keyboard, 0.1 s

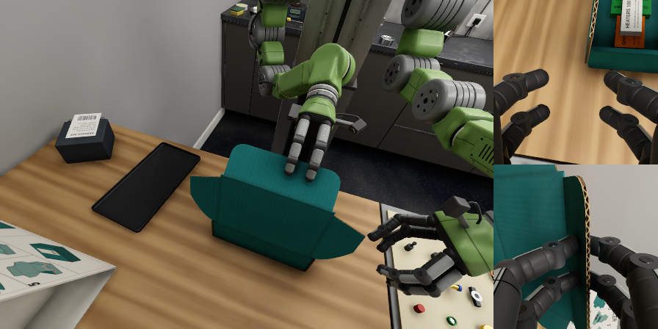R 120 303 270, -31 39 -86, -15 -92 -37, 0, tips 18 -3 145, 18 9 146, -18 10 146, -18 -3 144. L 277 386 158, -68 73 3, 21 15 97, 47, tips 18 32 147, 18 -32 146, -18 -33 147, -18 31 146. Base. Camera 1427, 6 73 68, 100 -9 0

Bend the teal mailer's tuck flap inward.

R> f8 w2 k5 j2 L> x1
